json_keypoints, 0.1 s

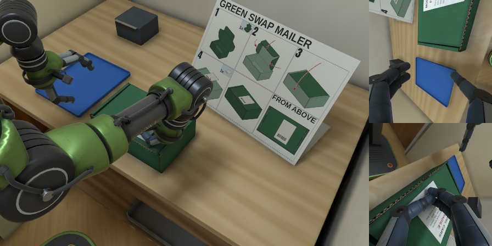R 444 -49 91, -17 76 -63, 26 65 72, 0, tips 0 1 140, 12 3 146, -12 5 147. L 393 131 158, 62 13 -78, -76 -16 -63, 79, tips 0 49 146, 12 -48 147, -12 -48 146. Base. Camera 164 -521 724, 45 48 -75, 73 -68 0
{"right": {"points": [463.8, -140.5, 166.1, 441.2, -55.8, 83.5, 446.3, -42.8, 97.9], "thumb": [0.0, 1.0, 140.3], "index": [11.5, 2.9, 146.2], "middle": [-11.5, 5.2, 146.6]}, "left": {"points": [319.4, 115.0, 251.1, 355.6, 122.9, 126.7, 431.1, 139.0, 189.3], "thumb": [0.0, 48.7, 145.7], "index": [11.5, -47.7, 146.8], "middle": [-11.5, -47.8, 146.4]}, "base": [0.0, 0.0, 0.000]}

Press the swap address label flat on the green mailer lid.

{"right": {"points": [464.7, -142.4, 158.9, 441.0, -56.2, 78.2, 446.2, -43.4, 92.8], "thumb": [0.0, -7.0, 142.5], "index": [11.5, 1.8, 145.4], "middle": [-11.5, 0.2, 145.5]}, "left": {"points": [321.9, 115.6, 251.4, 357.8, 123.5, 126.7, 433.7, 139.7, 189.5], "thumb": [0.0, 48.7, 145.5], "index": [11.5, -48.0, 146.8], "middle": [-11.5, -48.2, 146.4]}}
